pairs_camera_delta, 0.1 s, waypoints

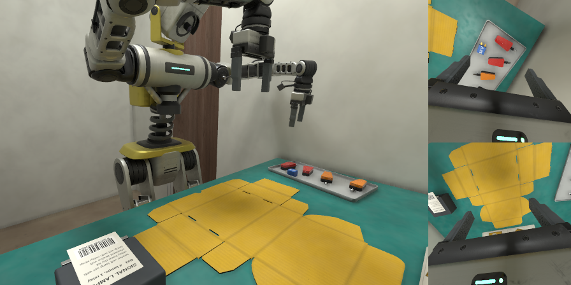R 96 -141 557, -3 98 22, 72 -13 68, 110. L 342 -89 920, -5 94 35, 57 -26 78, 110. Base. Camera 1129, 3 -98 -22

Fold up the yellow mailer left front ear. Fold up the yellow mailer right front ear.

R: position x=+0 y=+0 z=+0 | L: position x=-59 y=+99 z=+34 rotation rx=+0.3 ry=-0.2 rz=+0.1 | base forward=+0 left=+0 turn_left=+0.0
